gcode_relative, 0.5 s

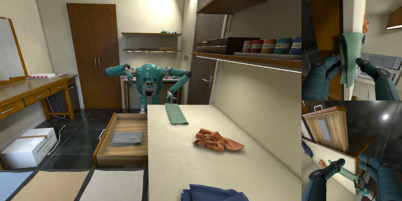R 518 -197 968, 55 25 -80, -83 0 -56, 32, tips 0 -25 145, 12 24 146, -12 24 146. L 602 221 803, 97 -5 -22, 22 0 98, 22, tips 0 18 146, 12 -24 147, -12 -18 147. Base. Camera 1925 -42 1347, -93 3 -36, 3 100 1

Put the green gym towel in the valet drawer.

T1 G91 G1 X0.0 Y0.0 Z0.0 A0.0 B0.0 C0.0 S31.8
T2 G91 G1 X-2.5 Y-0.1 Z0.8 A0.0 B0.0 C0.0 S0.0
T2 M100 (thumb) 0.0 -8.1 0.1
T2 M100 (middle) 0.0 7.0 0.1
